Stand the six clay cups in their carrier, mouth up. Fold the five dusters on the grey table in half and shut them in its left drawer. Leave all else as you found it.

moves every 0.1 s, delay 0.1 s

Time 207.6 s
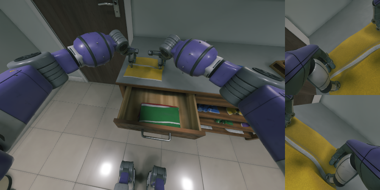C556 R528602376500600501511499599026t515529623i521570625m504570625r487572622e571549290 L483602384500600501477501403034t515477624i521427625m504429625r487428622e427547304 E508556

Rt499488501
Rt500497500i500501500m500501500r500495500 Lt500501500m500501500r500504500
Rt501508498i500494499m500498499 Lt501490498i500506499m500504499r500507500
Rt502519496i500488498m500495499 Lt501480495i500511497m500506498
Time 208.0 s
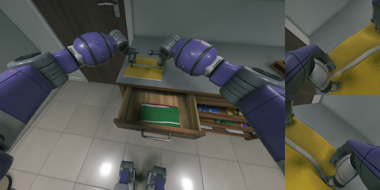C556 R528602376500600501511499599033t515525624i521574625m504572625r487571622e571549290 L483602384500600501477501403033t515477624i521429625m504430625r487429622e427547304 E508556

Rt503529491i499482496m500491498 Lt502474492i500514496m500509497
Rt502524491i499485496m500491498r500499500 Lt501484495i500509498m500508498r500503500
Rt501509497i500493499r500496500 Lt499516505i500492503m500498502r500497500
Rt500500501i500497500m500495500r500495500 Lt498516506i500492503m500496502r500500499
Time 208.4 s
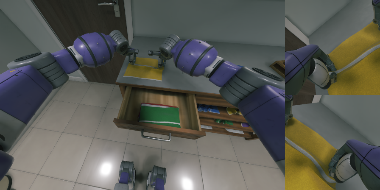C556 R528602376500600501511499599000t517549617i520559622m504565623r487567622e571549290 L483602384500600501477501403002t517455619i521441622m504436623r487435622e427548304 E508556

Rt498479508i500507503m500502503r501500500 Lt499505502i500498501m500500501r500504500
Rt498480506i500508502m500504503r500502500 Lt501492498i500504499m500502500
Rt499489504i500505502m500503502r500498500 Lt502484495i500509498m500505499r500504500
Rt499494501i501501501m500500501r500498500 Lt502479492i499512496m500507498
